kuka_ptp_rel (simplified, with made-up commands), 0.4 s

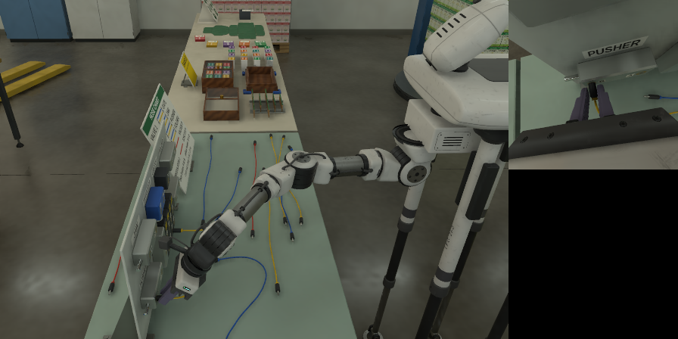R joints -7 96 -95 52 65 -72 63, 943 366 134, 60 -1 -80, 0 -100 1, 16. Torso joints 612. Base. Camera 763 1075 939, -4 -85 -53, -100 4 1

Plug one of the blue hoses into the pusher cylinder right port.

PTP_REL {A1 0.58, A2 0.31, A3 0.51, A4 1.02, A5 0.50, A6 -0.49, A7 -0.35}
GRIP(25.1)
